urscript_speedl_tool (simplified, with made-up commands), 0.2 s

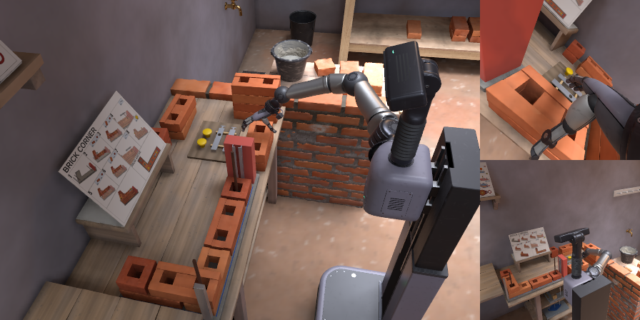R -1 1211 1318, -3 98 -20, -98 1 17, 81, tips 12 -28 92, 18 107 92, 3 108 94, -10 108 90. Base. Camera 1344, -5 72 69, 100 7 0

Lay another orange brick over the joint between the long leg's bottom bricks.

speedl(in_tool([0.000, 0.006, 0.077, -0.05, 0.01, 0.12]), a=5)
rq_move(0)
set_thumb([0.000, 0.000, 0.000])
set_index([0.000, 0.000, 0.000])
set_middle([0.000, 0.000, 0.000])
set_ring([0.000, 0.000, 0.000])
set_base([0.000, 0.000, 0.00])
